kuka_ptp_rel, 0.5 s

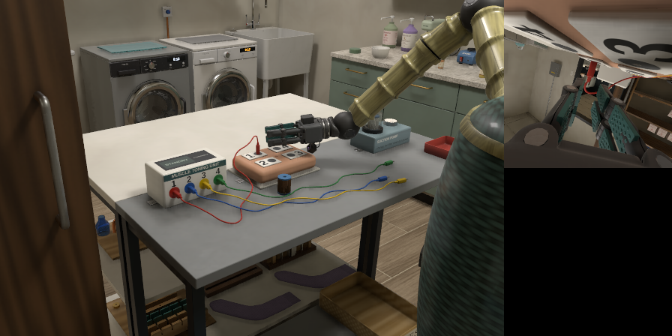R joints 149 55 -9 108 81 -46 21, 761 -457 974, 78 61 -11, -62 79 0, 24. Torso joints 571. Base. Camera 82 774 1478, 48 -78 -40, -85 -52 0

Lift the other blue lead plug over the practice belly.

PTP_REL {A1 7.94, A2 -14.90, A3 -16.24, A4 2.59, A5 -16.01, A6 -3.62, A7 15.67}
GRIP(40.0)
